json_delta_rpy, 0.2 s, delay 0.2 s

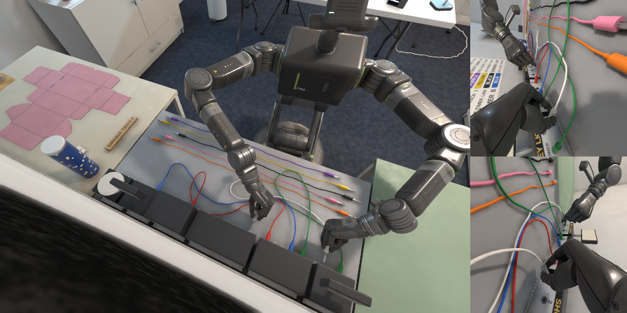R 682 -82 41, 66 -6 -74, 9 100 0, 2, tips 15 34 124, 16 58 126, 7 44 65, -10 42 57, -22 42 52. L 709 161 42, 65 -9 -76, 13 99 0, 2, tips 16 -34 125, 16 -58 127, 6 -45 65, -10 -43 58, -22 -41 53. Base. Camera 870 -75 789, -46 -18 -87, -31 95 -3

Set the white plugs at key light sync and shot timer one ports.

{"right": {"position": {"x": 4.5, "y": -0.2, "z": -0.5}, "grip": 0.00}, "left": {"position": {"x": 5.3, "y": -0.4, "z": -0.1}, "grip": 0.00}}
